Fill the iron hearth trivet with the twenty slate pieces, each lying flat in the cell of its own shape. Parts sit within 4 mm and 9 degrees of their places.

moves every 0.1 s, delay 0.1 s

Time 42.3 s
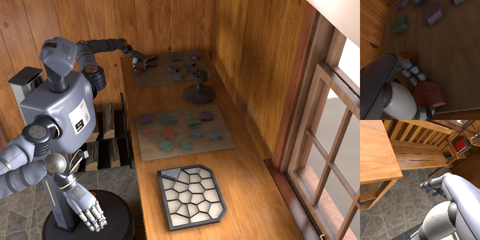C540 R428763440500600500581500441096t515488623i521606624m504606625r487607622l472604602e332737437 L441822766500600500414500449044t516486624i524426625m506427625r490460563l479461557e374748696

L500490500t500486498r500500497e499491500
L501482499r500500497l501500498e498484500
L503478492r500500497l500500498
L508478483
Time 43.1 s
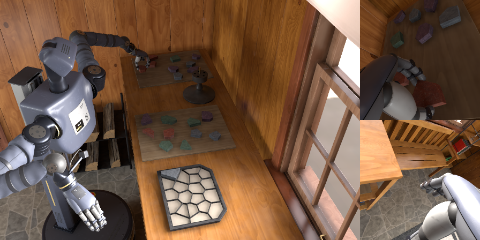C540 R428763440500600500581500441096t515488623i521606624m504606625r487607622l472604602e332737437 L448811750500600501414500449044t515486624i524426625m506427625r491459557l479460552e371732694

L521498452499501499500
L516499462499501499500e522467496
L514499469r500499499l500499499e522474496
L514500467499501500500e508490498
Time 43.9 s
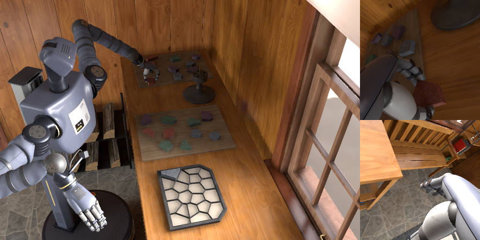C540 R428763440500600500581500441096t515488623i521606624m504606625r487607622l472604602e332737437 L465810711500600500412500452044t515486624i524426625m506427625r490458556l478458551e377718693

L522499442
L522499441500501500500
L521499441500502500500
L519499441e530520512
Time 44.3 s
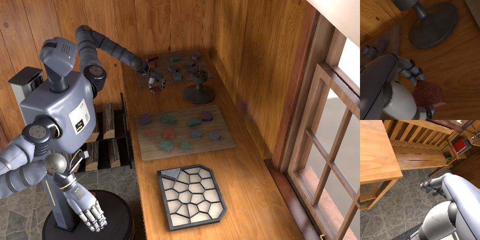C540 R428763440500600500581500441096t515488623i521606624m504606625r487607622l472604602e332737437 L475810685500600501411501454044t515486624i524426625m506427625r490458556l478458551e383727697

L518500441e540520511
L517500441499501501500e549520508
L516500440e556520505
L515500439500501500500
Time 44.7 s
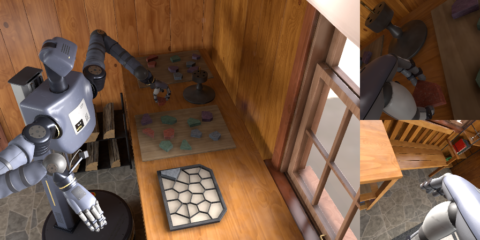C540 R428763440500600500581500441096t515488623i521606624m504606625r487607622l472604602e332737437 L482810659500600500411500455044t515486624i524426625m506427625r490458556l478458551e403736701

L513500439500502500500
L512500440t499486498i500507499r500499500
L511500439500501500500
L510501439500501500500
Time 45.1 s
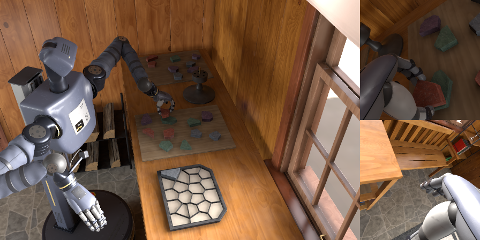C540 R428763440500600500581500441096t515488623i521606624m504606625r487607622l472604602e332737437 L487810636500600500410500456044t515485624i524427625m506427625r490457556l478458551e426743698

L509501438e571517460
L508501438500501500500e567512451
L507500438500502500500
L505501437
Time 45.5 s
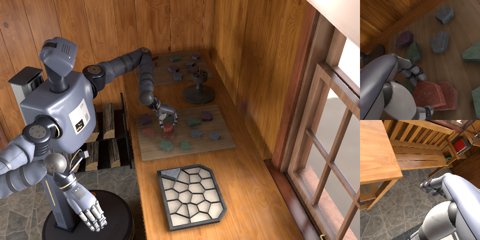C540 R429763440500600500581500441096t515488623i521606624m504606625r487607622l472604602e332737437 L491811606500600500409500458044t514485624i525427625m506427625r490457556l478458551e463752675

L504501437500501500500
L503501437500502500500t502486498e537510437
L502501436e532497434
L502500436e527482431
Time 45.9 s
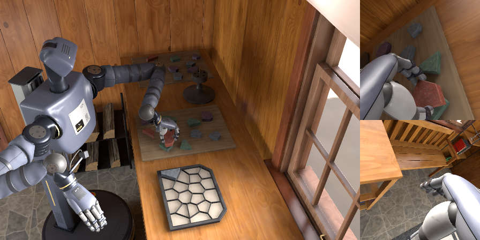C540 R428763440500600500581500441096t515488623i521606624m504606625r487607622l472604602e333738437 L492811578500600500409500459044t515485624i525427625m506427625r490457556l478458551e480755647

L501500437499501500500e519477431
L501501437499502500500e512477433
L500502437e505485434
L500501437500501500500e499496438
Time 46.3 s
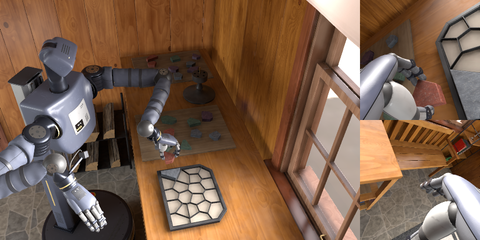C540 R428763440500600500581500441096t515488623i521606624m504606625r487607622l472604602e332738437 L493812551500600500408500461043t515485624i525427625m506427625r490457556l478458551e485746617

L500501443e494504444
L499503452500501500500e492505454
L499502466
L500501479499501499500
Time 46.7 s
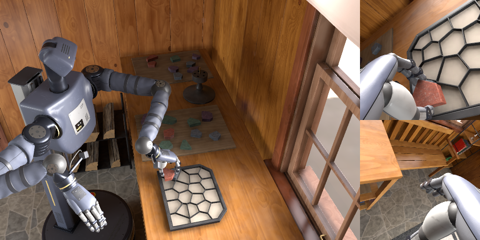C540 R428763440500600500581500441096t515488623i521606624m504606625r487607622l472604602e332737437 L492813529500600501408500461043t515485624i525427625m506427625r490457556l478458551e482748597

L500500489
hold
hold
L500500501
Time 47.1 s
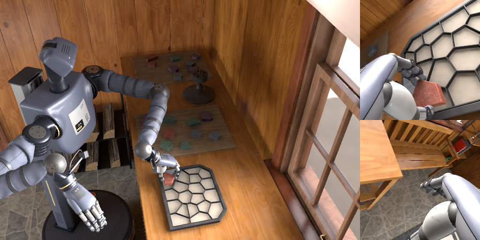C540 R428763440500600500581500441096t515488623i521606624m504606625r487607622l472604602e332737437 L492813526500600500408501462043t515485624i525427625m506427625r490457556l478458551e481748594

L499504500501499500500
L498507500503498501500
L498508500503498501500
L499507501
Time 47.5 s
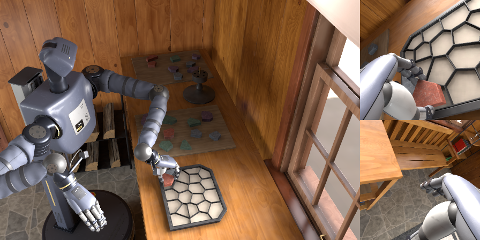C540 R428763440500600500581500441096t515488623i521606624m504606625r487607622l472604602e332737437 L492816526499600503408501460043t515485624i525427625m506427625r490457556l478458551e481750592

L500504501
hold
hold
hold
L500500500t501493499i499504499m500504499
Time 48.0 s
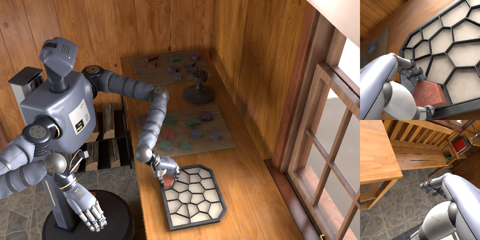C540 R428763440500600500581500441096t515488623i521606624m504606625r487607622l472604602e332737437 L492817527500600503408501460043t515485624i525427625m506427625r490457556l478458551e481751592

L500501500t499500500i500501500m500501500
Lt500501500i500498500m500498500
L499498500t500502500i500497500m500497500
L499497500t500503500i500496500m500496500
